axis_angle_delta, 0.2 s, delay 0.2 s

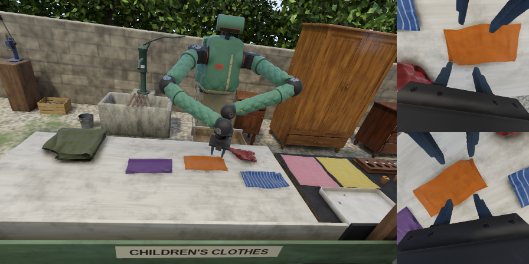R 915 -135 916, -27 6 -96, 29 96 -3, 49. L 823 -100 915, 16 -7 -98, -29 -96 3, 49. Base. Camera 1838 -406 1565, -86 14 -48, 9 99 12

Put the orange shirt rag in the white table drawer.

right position: 0.3 -4.1 -1.6; rotation: 0.07 -0.17 0.98 14.2; gripper: 5.2
left position: -0.3 -7.0 -1.5; rotation: 0.06 -0.17 0.98 14.2; gripper: 5.2
base: 0.0 0.0 0.0
